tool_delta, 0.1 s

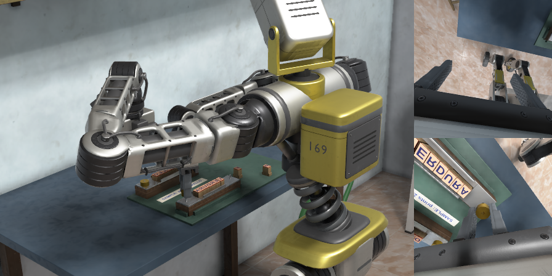R -83 821 1689, 0 100 0, 29 0 -96, 24. L -186 623 1419, 0 100 0, 68 0 74, 110. Base. Camera 895, -1 37 93, 100 3 0

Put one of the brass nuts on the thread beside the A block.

R501500507500500500476 L500500500
